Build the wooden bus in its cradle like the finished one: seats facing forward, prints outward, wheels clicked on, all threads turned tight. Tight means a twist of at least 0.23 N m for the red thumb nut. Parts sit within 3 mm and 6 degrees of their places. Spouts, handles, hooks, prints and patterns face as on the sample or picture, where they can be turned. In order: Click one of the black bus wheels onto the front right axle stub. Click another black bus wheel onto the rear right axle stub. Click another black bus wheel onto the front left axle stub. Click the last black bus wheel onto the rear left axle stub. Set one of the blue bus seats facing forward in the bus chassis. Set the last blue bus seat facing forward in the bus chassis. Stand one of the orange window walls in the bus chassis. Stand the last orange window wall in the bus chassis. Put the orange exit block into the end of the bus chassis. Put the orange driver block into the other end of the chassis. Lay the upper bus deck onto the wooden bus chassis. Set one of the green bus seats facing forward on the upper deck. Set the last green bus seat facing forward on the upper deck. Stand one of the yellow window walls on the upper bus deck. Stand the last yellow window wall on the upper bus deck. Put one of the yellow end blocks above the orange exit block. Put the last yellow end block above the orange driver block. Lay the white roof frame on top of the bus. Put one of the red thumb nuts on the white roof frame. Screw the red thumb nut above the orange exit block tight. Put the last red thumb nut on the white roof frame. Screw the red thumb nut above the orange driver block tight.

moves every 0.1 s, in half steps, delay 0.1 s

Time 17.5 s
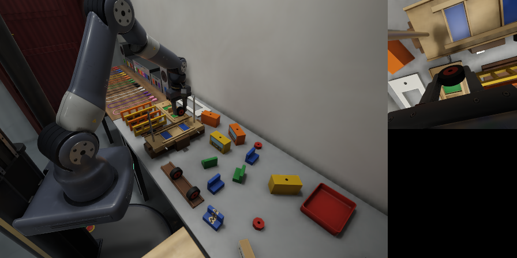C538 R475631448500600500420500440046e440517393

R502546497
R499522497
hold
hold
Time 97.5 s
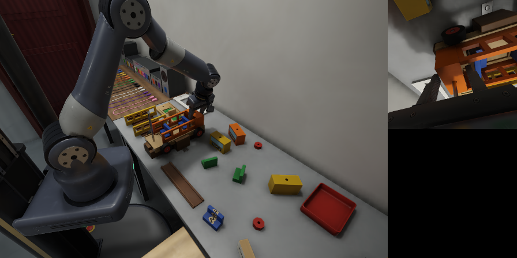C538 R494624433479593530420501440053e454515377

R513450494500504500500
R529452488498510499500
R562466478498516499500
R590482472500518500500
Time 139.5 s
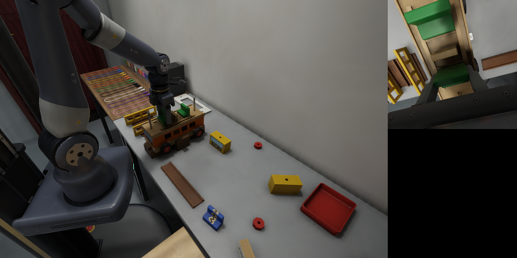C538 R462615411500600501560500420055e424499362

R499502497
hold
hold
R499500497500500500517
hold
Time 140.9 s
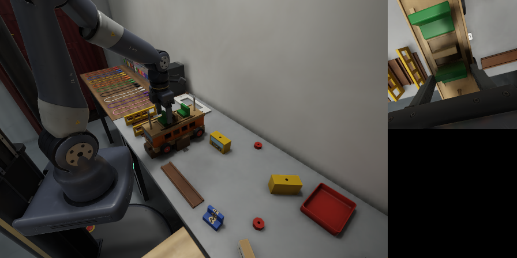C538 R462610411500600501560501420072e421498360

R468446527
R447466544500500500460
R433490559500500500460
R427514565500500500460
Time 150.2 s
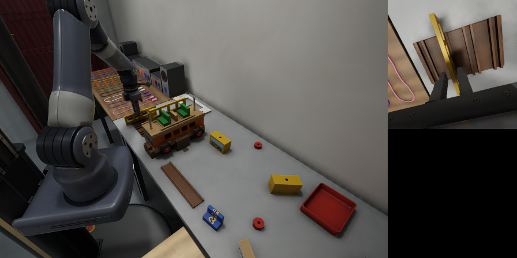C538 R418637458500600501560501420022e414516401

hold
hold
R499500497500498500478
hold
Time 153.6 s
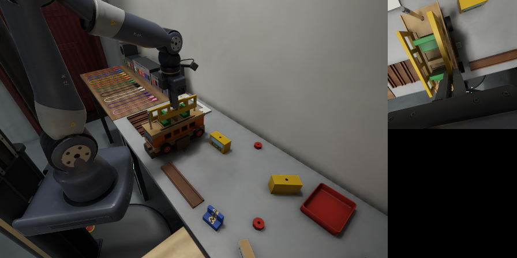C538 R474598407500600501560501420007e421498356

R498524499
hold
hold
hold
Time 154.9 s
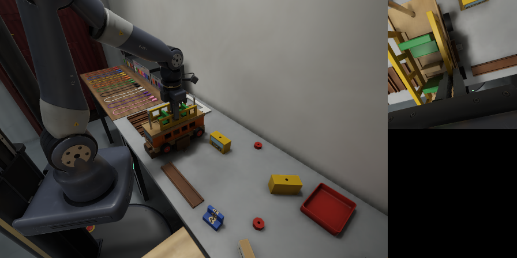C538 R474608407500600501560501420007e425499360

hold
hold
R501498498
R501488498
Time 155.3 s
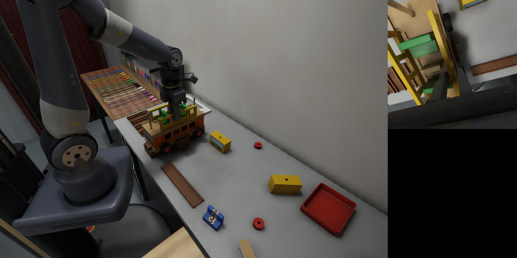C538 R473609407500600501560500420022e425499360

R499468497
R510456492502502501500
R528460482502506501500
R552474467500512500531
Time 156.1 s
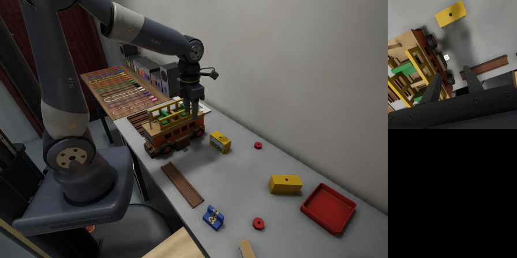C538 R492600396500600501549501413050e429499357

R595518442498520499500
R594520444498518499500
R594522444500518500500
R594524444501520498500
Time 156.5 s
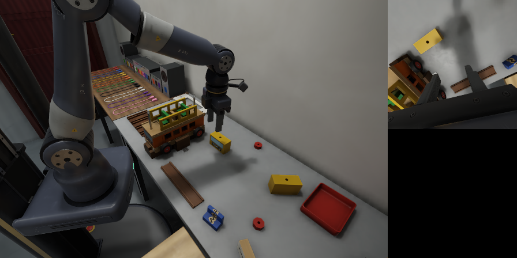C538 R513604384500600501536501407053e443504358

R594526444499520497500
R594526444498520499500
R593528446498518499500
R593530446501518498500
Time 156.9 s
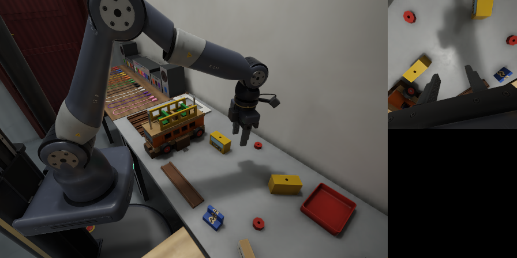C538 R534610372500600501522501402053e459512356

R591532445501520498500
R591534445498520499500
R589536448498518499500
R583540449501518498500
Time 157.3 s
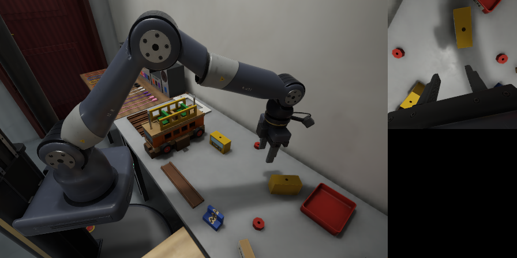C538 R554617361500600501508501400053e475525352

R577544452501518498500
R560542463499514497500
R539536477498510499500
R519524489498506499500
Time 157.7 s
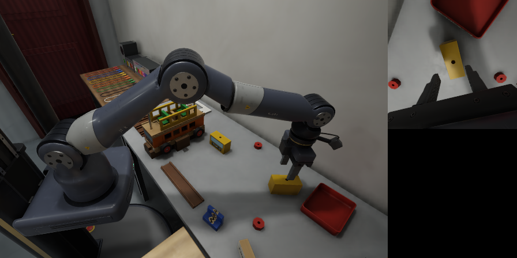C538 R570626352500600501496501400053e488542348

R507512497
R500502500501500498500
hold
hold
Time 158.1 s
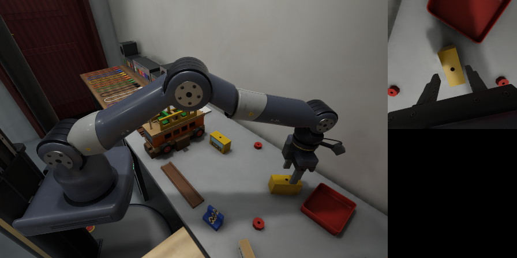C538 R571629351500600501494501400053e490546347

hold
hold
R497496501
hold
R497498501
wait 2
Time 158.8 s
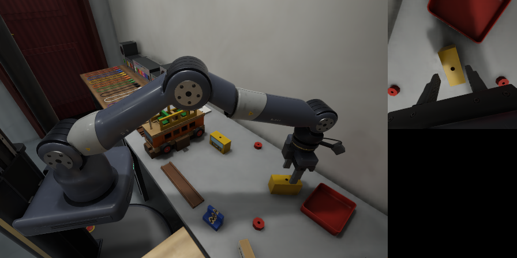C538 R571629351501600501494501400053e490546347

R497510498
R497524498
R497538498
R498542499
R498536499
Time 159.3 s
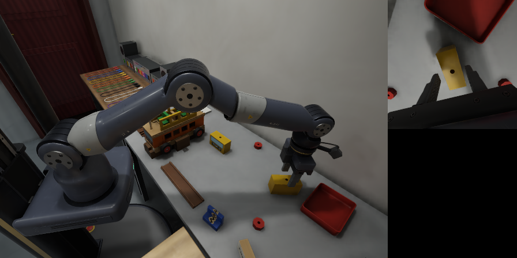C538 R571634351500600501494501400053e491548347

R497528501
R497512501
hold
R498498499
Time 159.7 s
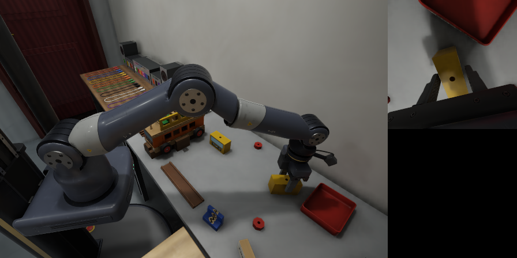C538 R571640351500600501494501400053e492550347

R498498499500500500477
hold
hold
hold
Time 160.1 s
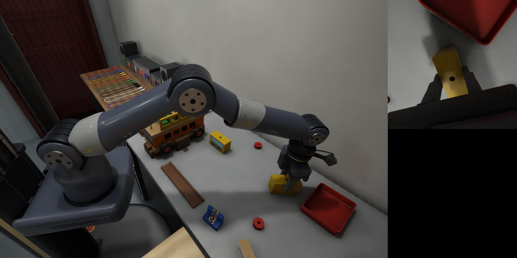C538 R571640351500600501494501400039e492550347

hold
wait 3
R500480500500502500500
R496458502500504500500
R485436516500510500500
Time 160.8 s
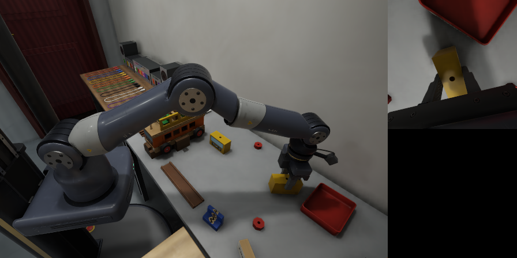C538 R571637351500600501493501400039e492550347

R469426533500516500500
R455424547500520500500
R444428557500522500500
R438434562500522500500
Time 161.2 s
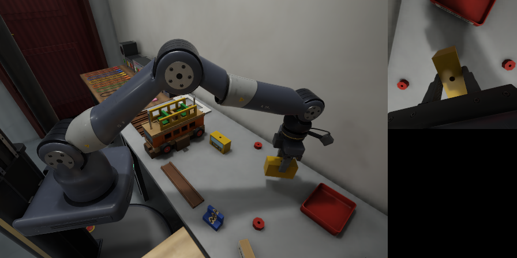C538 R563622359501600501481501402039e485538350

R436440566500522500500
R436444568502524501500
R436446568502524501500
R434450569500522500500
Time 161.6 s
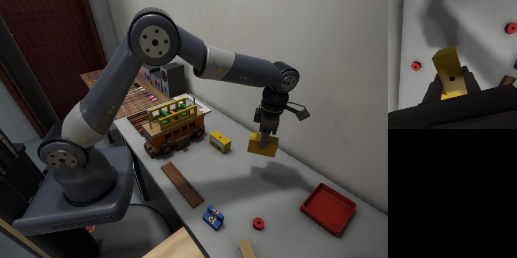C538 R548609375501600501462501408039e471521358

R431452570500522500500
R433454571502522501500
R431454572502522501500
R430456571500522500500
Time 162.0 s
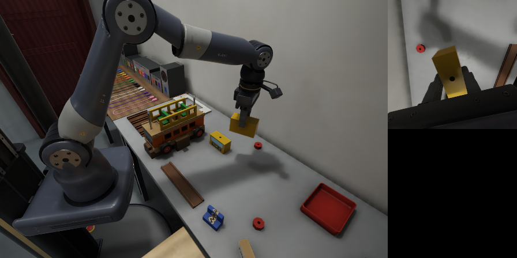C538 R535600389501600501449501414039e462515361

R430458571500522500500
R430460571502522501500
R431462572502522501500
R429464573500522500500
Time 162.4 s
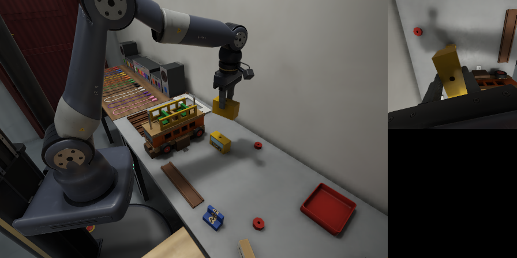C538 R518591407500600501433501425039e448508366

R429468573500522500500
R429470573502524501500
R430474574502522501500
R434480569502514501500
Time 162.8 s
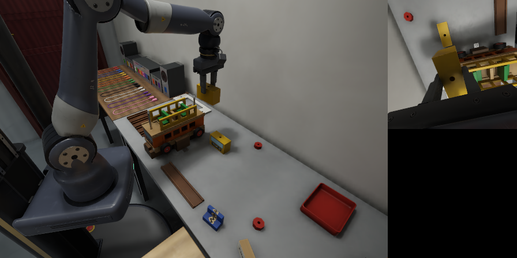C538 R504585421500600501423501436039e442506369

R441490562500506500500
R456502545500502500500
R473512527
R486510510
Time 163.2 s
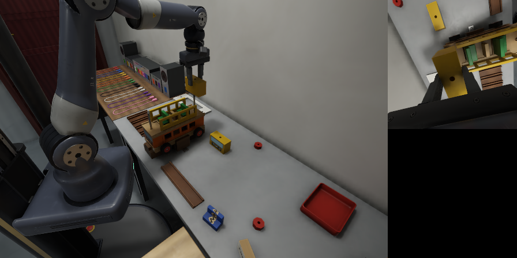C538 R493585434500600501420501440039e437506373

R494502501
hold
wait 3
R501498496
hold
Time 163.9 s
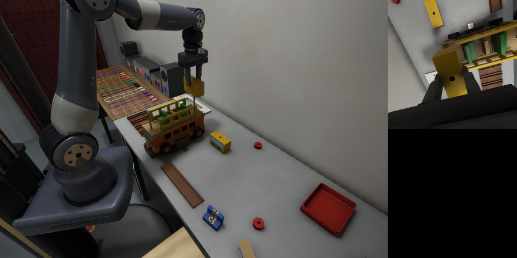C538 R492586434500600501420501440039e437506374

R501498496
hold
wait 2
R499502497
R498506496
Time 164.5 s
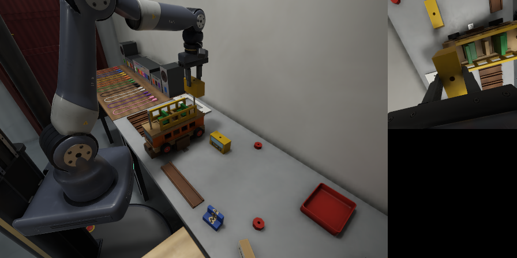C538 R492586434500600501420501440039e437506374

R498508496
R498506499
R498508499
R499508497
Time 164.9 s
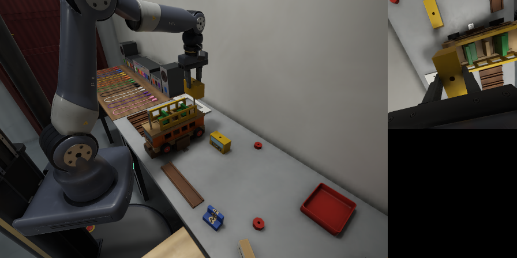C538 R492588434500600501420501440039e437506375

R499508497
R499506497
R499508497
R499508497
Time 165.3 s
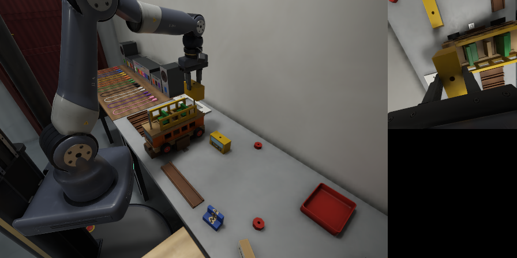C538 R492590434500600501420501440039e438506375

R499508497
R498506499
hold
hold
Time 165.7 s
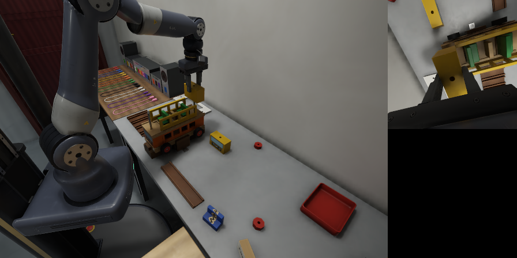C538 R492592434500600501420501440039e438507375

hold
R501498498
R501502498
R501508498
R499514497
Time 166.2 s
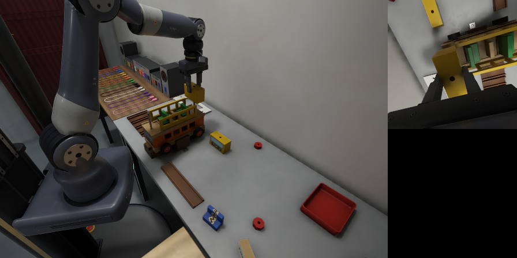C538 R493593434500600501420501440039e438507376

R499522497
R499530497
R499536497
R499540497
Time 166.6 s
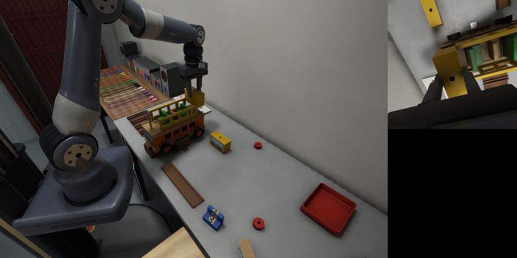C538 R493599434500600501420501440039e440508377

R499538497
R498532499
R498522499
R498514496
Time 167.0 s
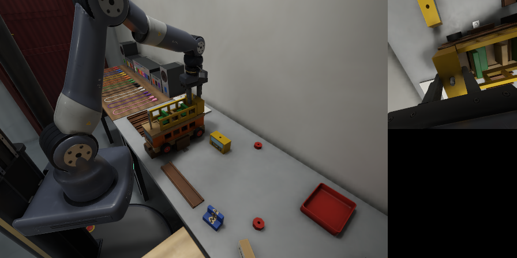C538 R493607434500600501420501440039e442510379

R498506496
hold
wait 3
R499500497500500500514
hold
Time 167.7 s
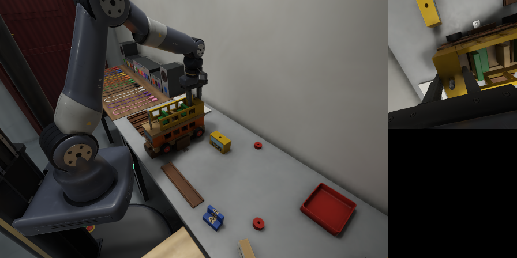C538 R493608434500600501420501440039e442510379

hold
hold
R498488499
R498470499
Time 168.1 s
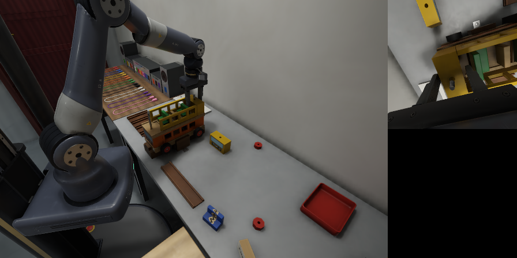C538 R493608434500600501420501440053e442510379

R503456495502500501500
R509448487
R525452473503498502500
R545466453505498503500
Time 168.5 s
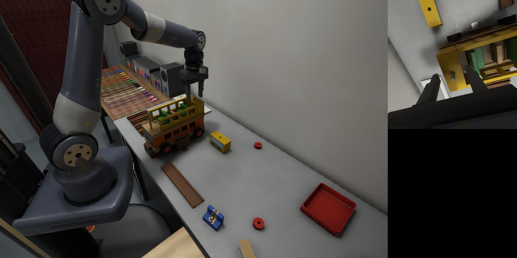C538 R493600433499600502420501440053e440508377

R560490437506500506500
R566510431506500506500
R565532433507500504500
R560548437507500504500
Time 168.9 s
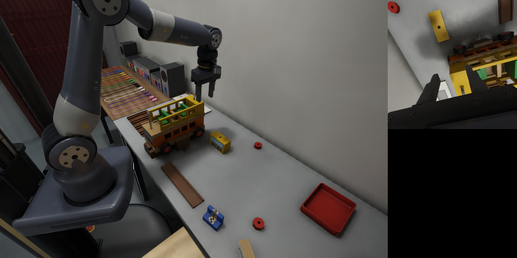C538 R505597422496600506420500439053e445508371

R553564444507500504500
R544576455507498504500
R533582464505500503500
R522584476505500503500
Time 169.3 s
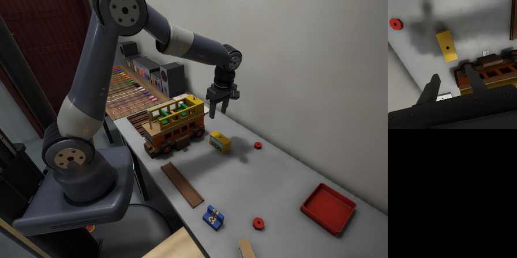C538 R517611410492599511421500439053e456513369

R510572488505500503500
R503554495504500501500
R499534497503500499500
hold
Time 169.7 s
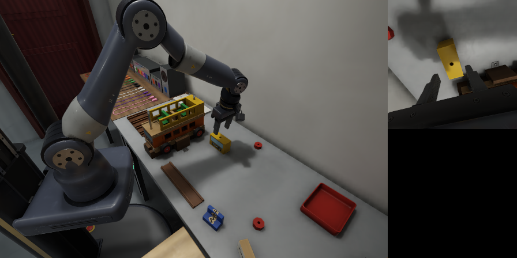C538 R521628407490598515421501439053e466521370

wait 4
R498498499
hold
hold
R498510499
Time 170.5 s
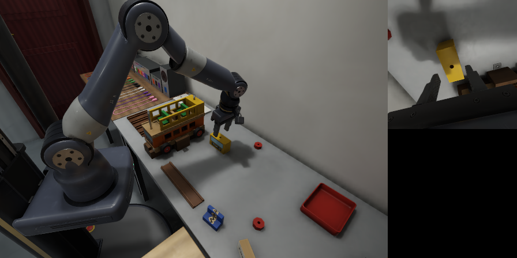C538 R521628407490598515421501439053e466521370

R498524499
R498536499
R500540500
R498538499
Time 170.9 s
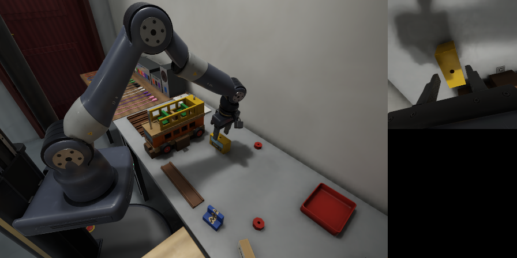C538 R521634407490598515421501439053e468523371

R499528497
R499512497
hold
R498498499
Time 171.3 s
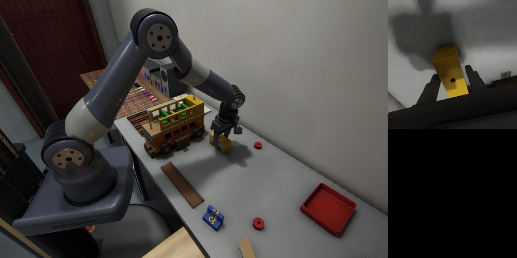C538 R521640407490598515421501439053e470526372

R498498499500500500477
hold
hold
hold
hold
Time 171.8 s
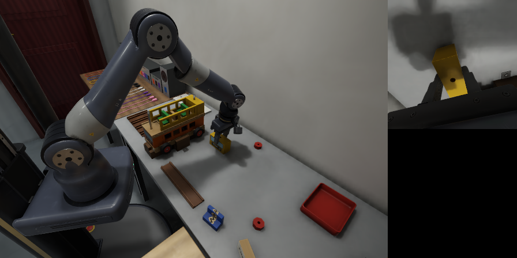C538 R521640407490598515421501439040e470526372

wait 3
R498478499
R498454499
R497428498
R492408497
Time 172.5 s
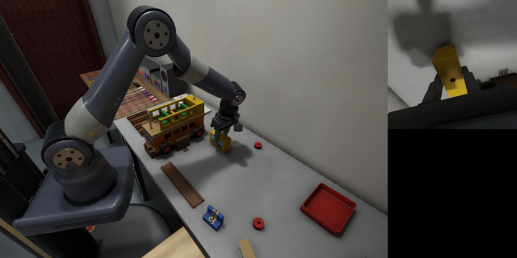C538 R521633407490598515421501439039e467522371

R483394496
R476392496
R464396496
R456398495
